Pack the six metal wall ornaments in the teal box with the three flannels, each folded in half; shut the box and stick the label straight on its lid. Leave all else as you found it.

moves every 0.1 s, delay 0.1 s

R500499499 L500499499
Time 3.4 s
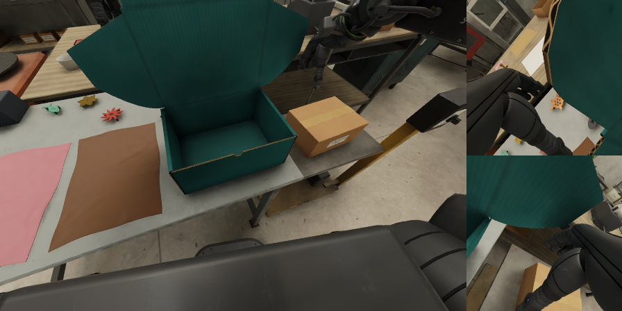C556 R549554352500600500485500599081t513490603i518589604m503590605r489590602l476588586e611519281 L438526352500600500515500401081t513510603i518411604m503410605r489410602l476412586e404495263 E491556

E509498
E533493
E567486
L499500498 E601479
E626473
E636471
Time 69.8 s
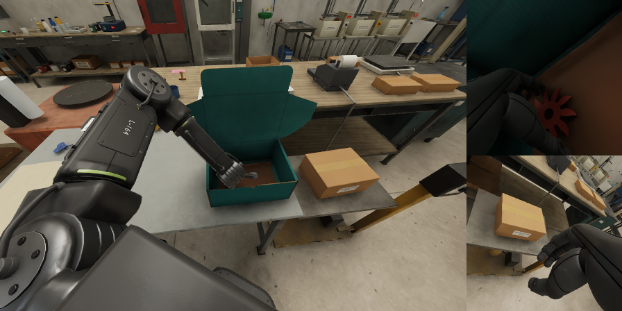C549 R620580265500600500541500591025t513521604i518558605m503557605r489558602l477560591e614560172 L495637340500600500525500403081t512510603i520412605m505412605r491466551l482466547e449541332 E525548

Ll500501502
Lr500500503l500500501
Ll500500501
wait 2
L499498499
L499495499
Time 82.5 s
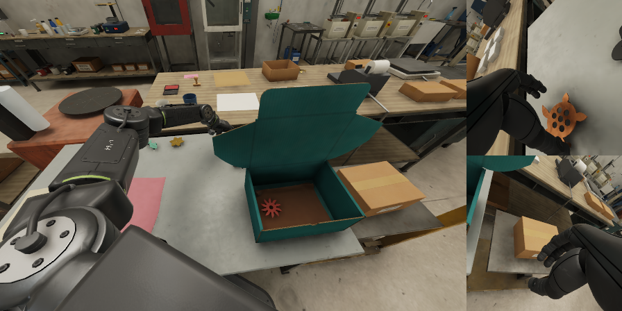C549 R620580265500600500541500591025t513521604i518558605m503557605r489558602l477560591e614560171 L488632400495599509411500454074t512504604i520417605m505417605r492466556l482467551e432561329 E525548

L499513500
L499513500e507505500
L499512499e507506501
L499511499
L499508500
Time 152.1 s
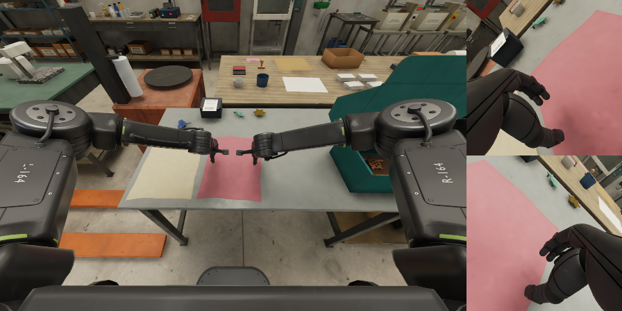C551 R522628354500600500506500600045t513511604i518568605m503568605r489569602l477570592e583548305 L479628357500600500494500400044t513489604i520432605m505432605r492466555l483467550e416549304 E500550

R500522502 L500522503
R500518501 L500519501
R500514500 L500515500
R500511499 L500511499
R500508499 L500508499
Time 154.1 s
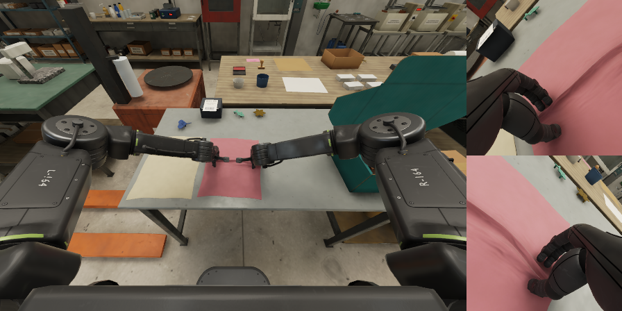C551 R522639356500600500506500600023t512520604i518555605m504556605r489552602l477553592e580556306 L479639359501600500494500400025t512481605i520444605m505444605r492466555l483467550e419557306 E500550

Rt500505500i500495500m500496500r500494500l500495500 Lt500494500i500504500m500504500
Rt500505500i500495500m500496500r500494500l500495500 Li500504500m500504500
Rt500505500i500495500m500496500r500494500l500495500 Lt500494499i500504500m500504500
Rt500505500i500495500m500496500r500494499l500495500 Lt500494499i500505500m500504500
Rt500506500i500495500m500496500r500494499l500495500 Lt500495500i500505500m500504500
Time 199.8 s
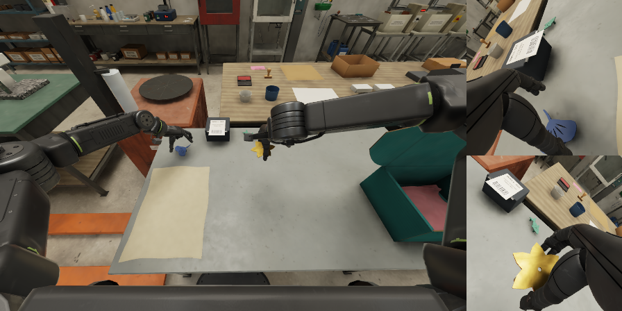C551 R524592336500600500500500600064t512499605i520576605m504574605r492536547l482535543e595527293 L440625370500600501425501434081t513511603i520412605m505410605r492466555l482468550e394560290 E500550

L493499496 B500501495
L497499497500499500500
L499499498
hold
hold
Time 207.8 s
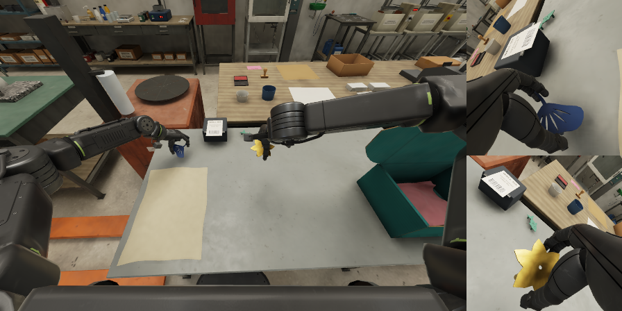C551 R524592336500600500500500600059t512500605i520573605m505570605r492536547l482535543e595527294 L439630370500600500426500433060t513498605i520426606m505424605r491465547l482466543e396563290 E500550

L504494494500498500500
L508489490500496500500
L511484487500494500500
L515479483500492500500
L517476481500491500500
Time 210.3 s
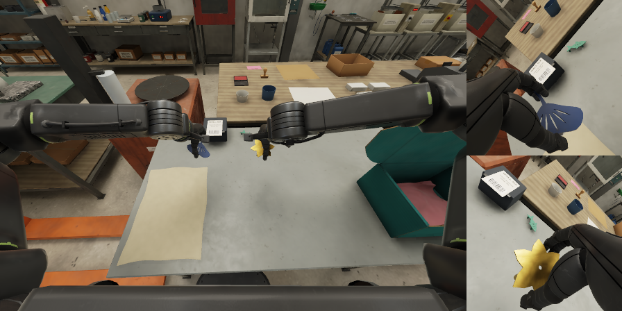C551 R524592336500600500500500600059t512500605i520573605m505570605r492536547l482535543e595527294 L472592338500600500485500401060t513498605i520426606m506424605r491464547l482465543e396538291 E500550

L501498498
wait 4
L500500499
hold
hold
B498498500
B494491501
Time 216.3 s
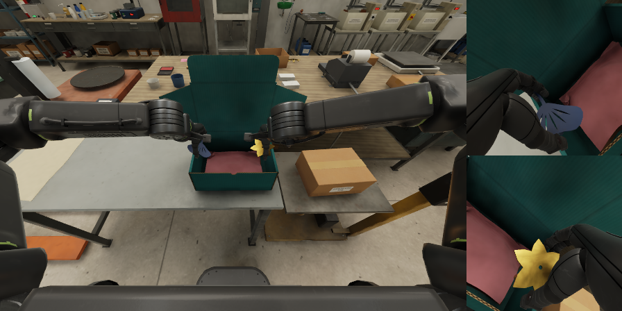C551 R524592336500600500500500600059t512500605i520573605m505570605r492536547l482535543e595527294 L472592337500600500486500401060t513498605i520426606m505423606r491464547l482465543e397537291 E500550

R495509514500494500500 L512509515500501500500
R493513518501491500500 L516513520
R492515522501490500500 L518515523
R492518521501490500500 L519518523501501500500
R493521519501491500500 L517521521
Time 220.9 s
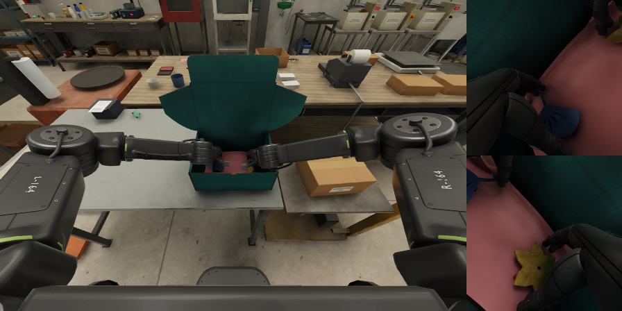C551 R520633348500600500481500598080t512493604i520586605m506585605r492534552l482533548e588553302 L482634351500600500484500401081t512509604i520413605m505412606r492466553l482467549e413560302 E500550

Rr500500502 Lr500500502l500500501
hold
Ri500499500r500500502l500500501
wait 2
R500497499r500500501 L500497499
R500495499 L500495499
R500491499 L500490499
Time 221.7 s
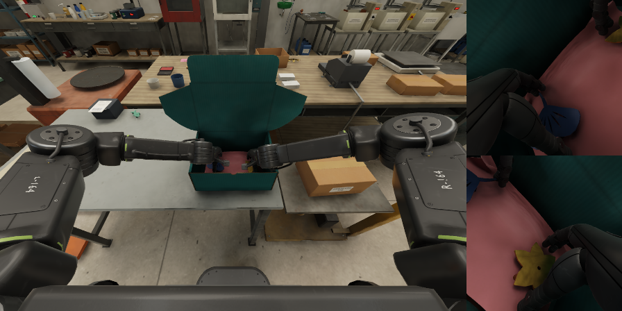C551 R520633348500600500481500598079t513494605i520585605m506585605r492534555l482533550e588553302 L482633351500600500484500401081t513509604i520413605m505412606r492466555l482467550e412560302 E500550

R500486499e500489501 L500486498
R500480499 L500480498
R500474499 L500475497
R500469497 L500469496
R500464496 L500463495e495477499
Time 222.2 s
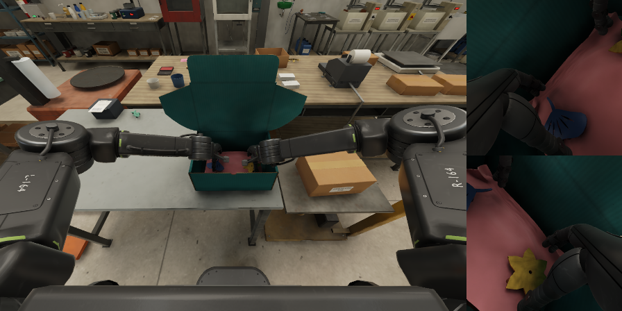C551 R520627348500600500481500598079t513494605i520585605m506585605r492534555l482533550e588549302 L482627351500600500484500401081t513509604i520413605m505412606r492466555l482467550e411557302 E500550

R500459496 L500459493
R500455495 L500455492
R500454495 L500454491
R499453495 L500454491
R499456495 L500457492
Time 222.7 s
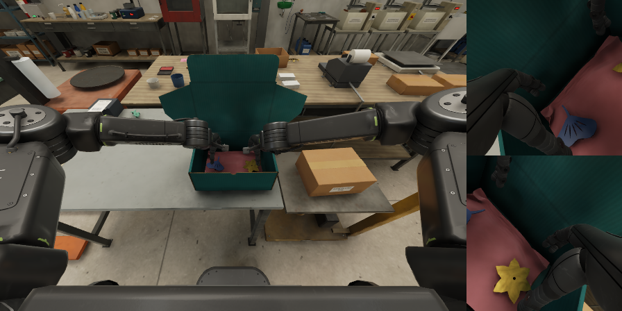C551 R520609347500600500481500598079t513494605i520585605m506585605r492534555l482533550e592538299 L482609349500600500484501401081t513509604i520413605m505412606r492466555l482467550e408546300 E500550

R500461496e502476493 L500461492e496478496
R500470496 L500470494
R500479497 L500478495
R500488498 L500487497
R500493499
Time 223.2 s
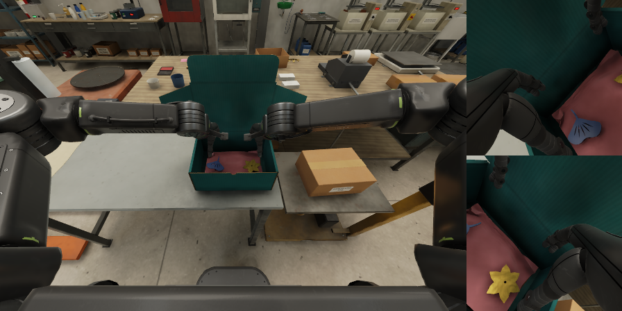C551 R520598346500600500481500598079t513494605i520585605m506585605r492534555l482533550e593532297 L482598347500600500484500401081t513509604i520413605m505412606r492466555l482467550e407541299 E500550

L500497499
hold
hold
R502499497t500502500i500496500m500496500 L496499498t500494501i500505501m500501500
R503498494500501500500t500508500i500490500m500491500 L492499496t500489501i500511501m500507500
R507497490500502500500t500511500i500487500m500487500 L483500494t500493500i500512500m500511499
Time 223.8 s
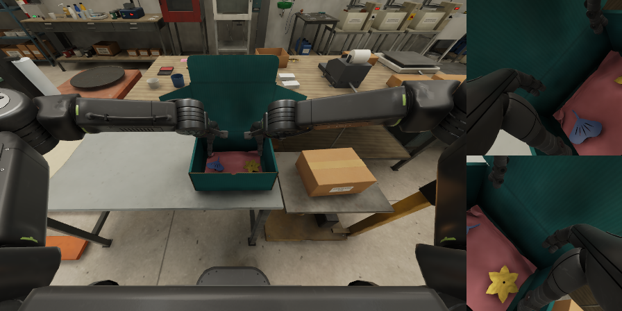C551 R520597345500600500482500598072t513497605i520580605m505581605r492534555l482533550e593531296 L481597346500600500484500401075t513504605i520418606m505414606r492466555l482467550e406540298 E500550

R510495486500504500500t500510499i500488500m500487500 L475500491t500496500i500504500m500511500
R513493481500505500500t500510499i500494500m500495500 L466500489t500496500i500503500m500504500
R515492478500505499500t500505500i500496500m500496500 L460499487500501500500t500497500
R517491477500505499500m500499500 L457499486t500493501i500505500m500501500r500500499l500500499e465500469
R518492476500505499500t500506500i500495500m500495500r500500499l501500499 L455499485t500499500i500499500m500501500r500500501l501500500
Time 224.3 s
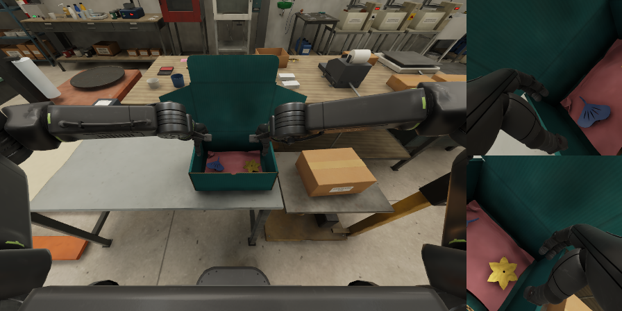C551 R525595339500600500487500599047t513509604i520568605m505570605r492534555l482533550e598530292 L469597343500600501483501401059t513496605i520426606m505423606r492466555l482467550e395541290 E500550

R519492476500506500500t500502500i500499500m500499500r499500500l501500500 L455499485t500495500i500501500m500503500r500500499l500500499
R519492476500506500500i500501500 L455499485t500501500i500499500m500502500r500500501l500500501
R519491476500506500500t500498500m500501500r500500501l500500501 L455499486t500498500i500502500r500500499l499500500
R518491476500506500500 L456500486t500502500i500499500r500500501l500500501
R517492477500505500500 L459500487
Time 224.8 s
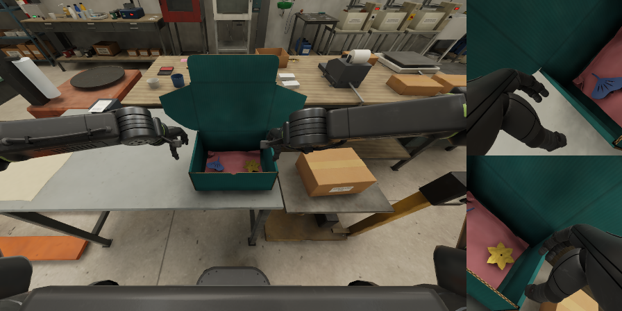C551 R532591330500600501495499600045t513511604i520568605m505568605r492534556l482533550e605529286 L451597338500600501483501401055t513494605i520427606m505426606r492466555l482467550e382543275 E500550

R515493480499505500500 L463500488l501500500
R512495484e508493488 L471499490499501500500
R509496489499503499500e504490492 L480499493
R505498493 L488499496
hold
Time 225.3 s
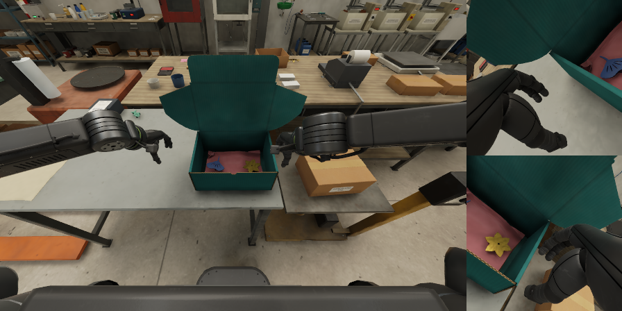C551 R537590325500600500500500600045t513510604i520568605m505568605r492534556l482533550e609528282 L441597335501600500482500402057t513495605i520425606m505426606r492466556l482467550e377545265 E500550

R501499498
hold
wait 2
B500504498
B501511493
B503520488
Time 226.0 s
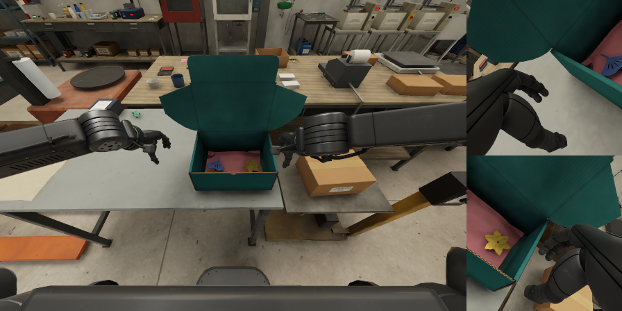C551 R537590324500600500500500600045t513510604i520568605m505568605r492534556l482533550e607526281 L439597334500600500482500402057t513495605i520425606m505426606r492466556l482467550e375545265 E500550

B504528483
B505536479
B506542474
B507549470
B508554466
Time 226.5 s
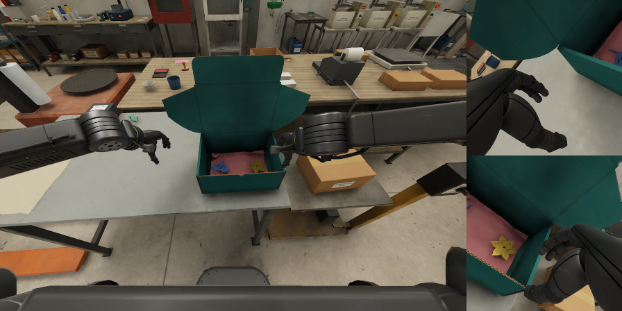C551 R537590324501600500500500600045t513510604i520568605m505568605r492534556l482533550e606527281 L439597335500600500482500402057t513495605i520425606m505426606r492466556l482467550e374545266 E500550

B509560464
B510563461
B511567459
L499500499 B511569458
B511570458
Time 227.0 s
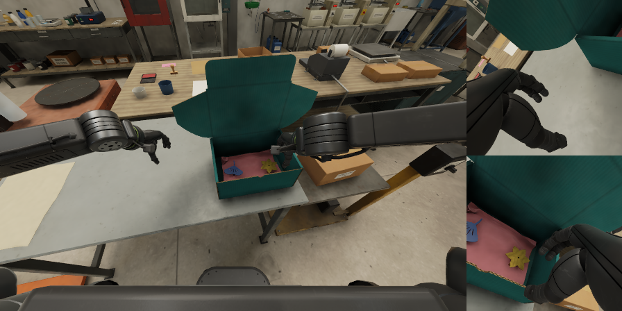C551 R537590324501600500500500600045t513510604i520568605m505568605r492534556l482533550e608527282 L440597335500600500482500402057t513495605i520425606m505426606r492466556l482467550e376545264 E500550

B511570457
B511569457
B511568458
B510565461
B510561463
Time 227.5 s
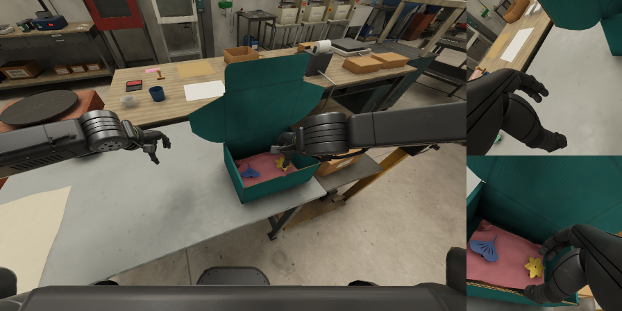C551 R537590324501600500500500600045t513510604i520568605m505568605r492534556l482533550e606527281 L440597335500600500482500402057t513495605i520425606m505426606r492466556l482467550e374545266 E500550

B509556466
B508551469
B506545473
B505538477
B504530481
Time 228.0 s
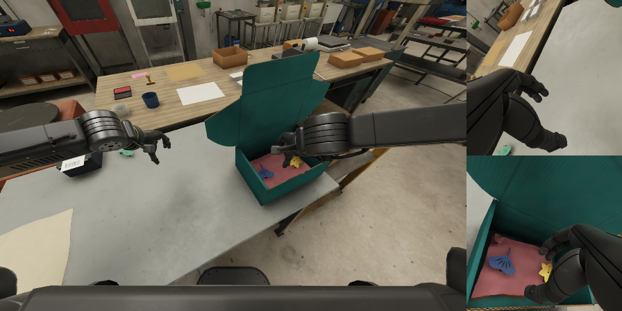C551 R537590324501600500500500600045t513510604i520568605m505568605r492534556l482533550e608527281 L440597334501600499482500402057t513495605i520425606m505426606r492466556l482467550e376545265 E500550

B503522486
B502514491
hold
hold
hold
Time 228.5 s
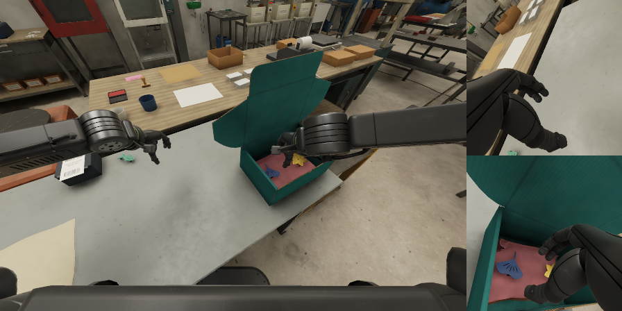C551 R537590324501600500500500600045t513510604i520568605m505568605r492534556l482533550e609527281 L440597334501600500482500402057t513495605i520425606m505426606r492466556l482467550e377545264 E500550

hold
hold
hold
L496501500
L493502502
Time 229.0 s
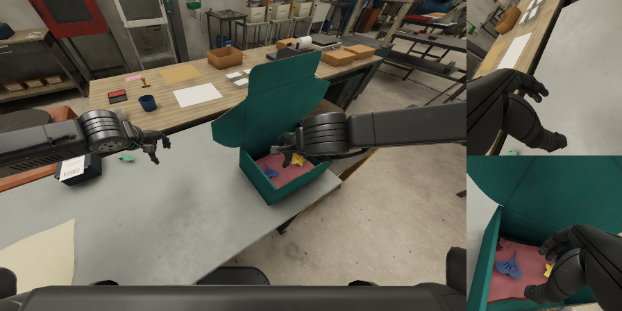C551 R537590324501600500500500600045t513510604i520568605m505568605r492534556l482533550e608526281 L440597334500600500482500402057t513495605i520425606m505426606r492466556l482467550e376545264 E500550

L486504505
L478507508
L470510511500501500500
L464513513
L461514515
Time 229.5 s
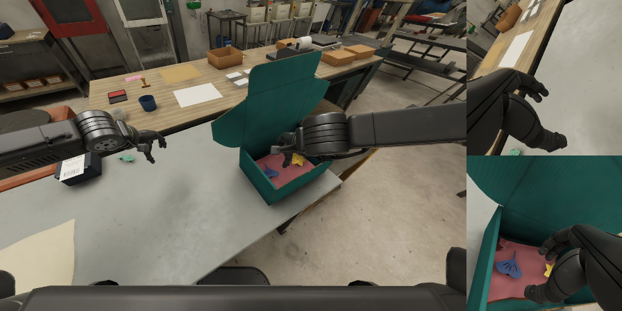C551 R537590324501600500500500600045t513510604i520568605m505568605r492534556l482533550e608527281 L432600337501600499482499402057t513495605i520425606m505426606r492466556l482467550e375547260 E500550

L460514516
L459514516
L459514516501501501500
L459514516
L459514516
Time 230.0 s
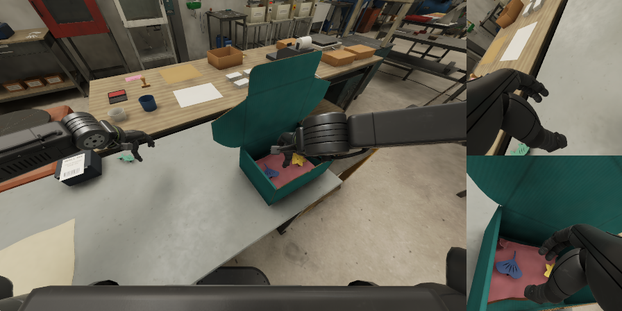C551 R537590324501600500500500600045t513510604i520568605m505568605r492534556l482533550e608527281 L417605344501600499481500402057t513495605i520425606m505426606r492466556l482467550e374549257 E500550

L460514516
L460514515
L462515515500501500500
L463516515e503501511
L466518515e503501513
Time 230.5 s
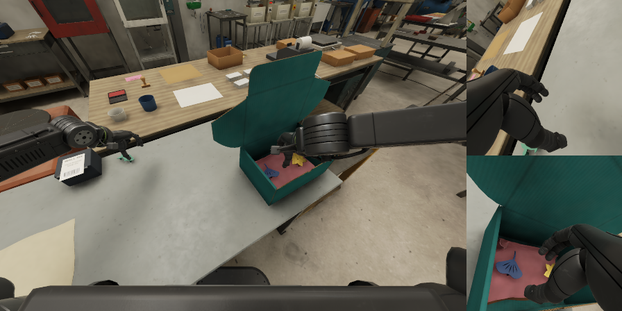C551 R537590324501600500500500600045t513510604i520568605m505568605r492534556l482533550e609526281 L401611350501600499480500402057t513495605i520425606m505426606r492466556l482467550e374550259 E500550

L468519514501500501500e505502514
L470519514
L471519513
L471520513
L472521513
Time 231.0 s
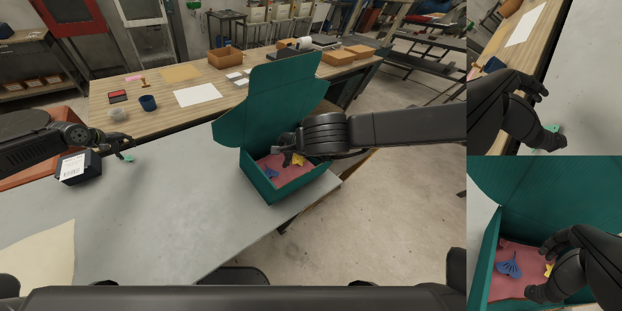C551 R537590324501600500500500600045t513510604i520568605m505568605r492534556l482533550e608526281 L390618356500600500479500402057t513495605i520425606m505426606r492466556l482467550e376551263 E500550

L472521514
L472520513
L474519512501501500500
L477516510
L482513508
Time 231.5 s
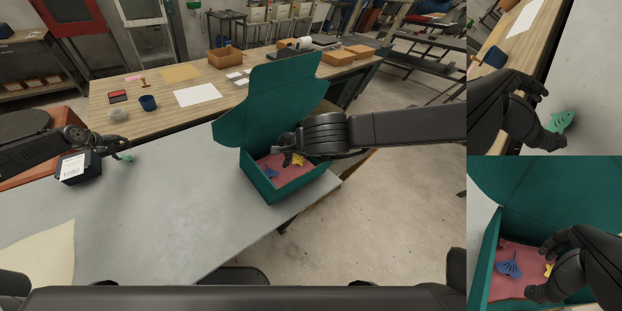C551 R537590324501600500500500600045t513510604i520568605m505568605r492534556l482533550e609526281 L379627361500600500479500402057t513495605i520425606m505426606r492466556l482467550e379556270 E500550

L488509506
hold
L497501501
hold
hold
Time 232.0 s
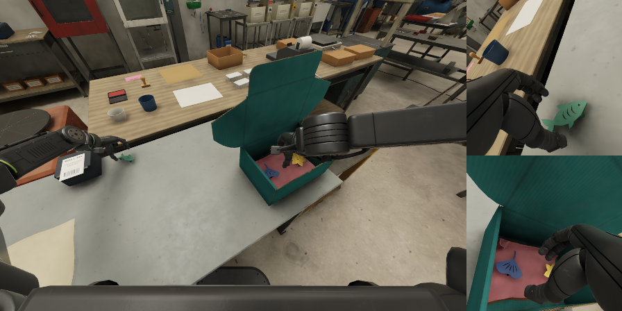C551 R537590324501600500500500600045t513510604i520568605m505568605r492534556l482533550e609526281 L374631364501600500478500402057t513495605i520425606m505426606r492466556l482467550e382560273 E500550

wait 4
L502498499
hold
hold
hold
L501500499
L501501499
L501503499
L501506500
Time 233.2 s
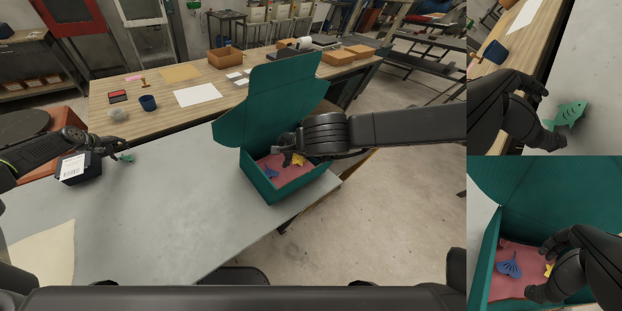C551 R537590324501600500500500600045t513510604i520568605m505568605r492534556l482533550e609526281 L374631364500600500478500402057t513495605i520425606m505426606r492466556l482467550e382560274 E500550

L501508500500501500500
L500510500
L500511500
L500511500500501501500
L500510500
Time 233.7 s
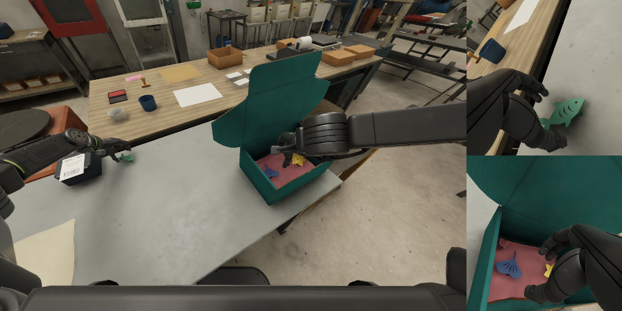C551 R537590324501600500500500600045t513510604i520568605m505568605r492534556l482533550e609526281 L373635364501600500477500403057t513495605i520425606m505426606r492466556l482467550e384563275 E500550

L501509500500501500500
L500507500500501500500
L501505499
hold
hold
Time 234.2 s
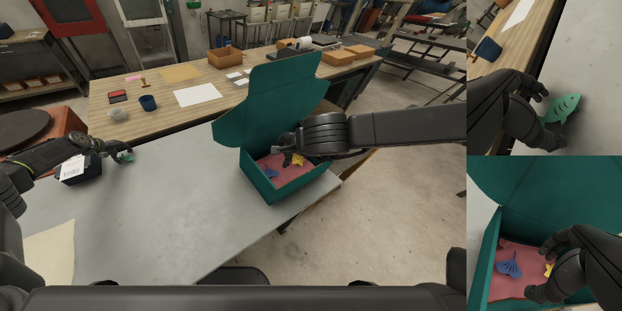C551 R537590324501600500500500600045t513510604i520568605m505568605r492534556l482533550e609526281 L373638365500600500476500403057t513495605i520425606m505426606r492466556l482467550e385565277 E500550

hold
hold
Lt500496500i500504500m500506500
Lt500491500i500510500m500511500
Lt500490500i500511500m500512500
Lt500490500i500511500m500511500
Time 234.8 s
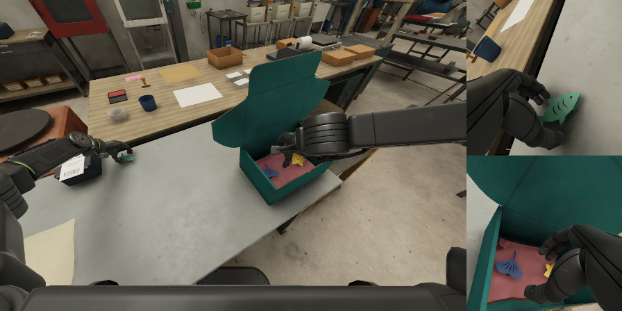C551 R537590324501600500500500600045t513510604i520568605m505568605r492534556l482533550e609526281 L373638364500600500476500403045t513490605i520432606m505433606r492466556l482467550e385566277 E500550

Lt500491500i500505500m500506500
Lt500501499i500501499m500501499
Lt500496499i499502499m500502498r500500499l500500499
Lt500493498i499505499m500503498r500500497l500500498
Lt500495499i500503500m500502499
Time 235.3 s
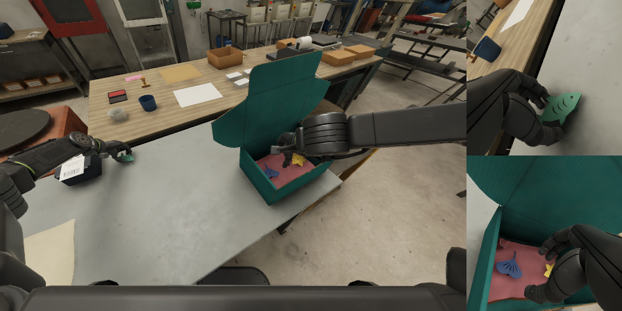C551 R537590324501600500500500600045t513510604i520568605m505568605r492534556l482533550e609526281 L373638364500600500476500403035t513486604i520437605m505439605r492466555l482467550e385566277 E500550

Lt500495500i500504500m500503500l501500498
Lt500499500i500503500r500500498l500500498
Lm500502500r500500498
Lt500497500i500503500m500502500l500499499
Lm500502500r500499499l500499499
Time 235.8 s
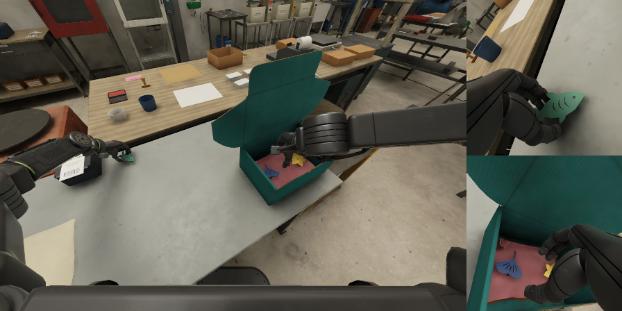C551 R537590324501600500500500600045t513510604i520568605m505568605r492534556l482533550e609526281 L373638364500600500476500403029t513483604i520441605m505443604r492466552l482467547e385566277 E500550

hold
Lt501496499i500503499m500502500
Li500504499
Lt501496499
hold
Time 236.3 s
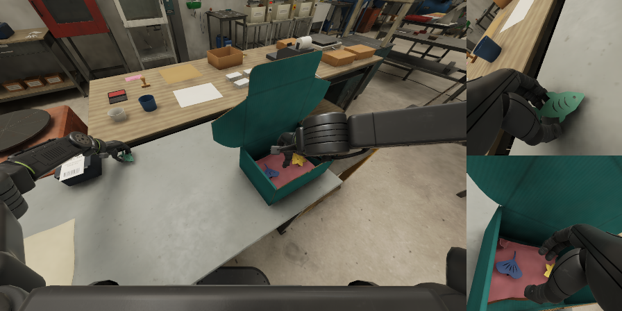C551 R537590324501600500500500600045t513510604i520568605m505568605r492534556l482533550e609526281 L373638364500600500476500403024t513481604i520444605m505446604r492465551l482466546e385566277 E500550

L501498499
L501497499t500498500m500501500
L501495499t500498500
L501493498
L502491497t500498500i500501500m500501500
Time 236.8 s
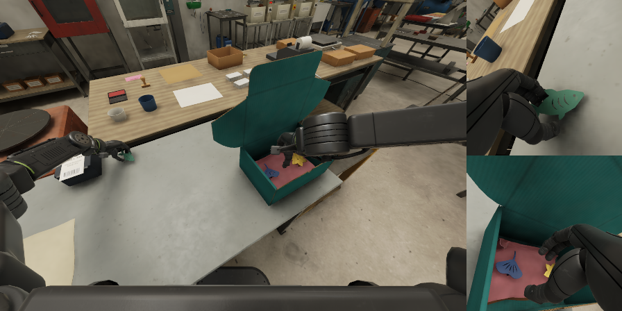C551 R537590324501600500500500600045t513510604i520568605m505568605r492534556l482533550e609526281 L373638364500600500476500403021t513479604i520444604m505447604r492465551l482466546e385565277 E500550

L504489496i500502500
L506488494t500498500m500501500e494488494
L509487492t499498501i500500501m500498501r500501505l500501504
L513487489t500497500i500499500m501500500r500501504
L516488487t500500501i500499501m500498501r500500504
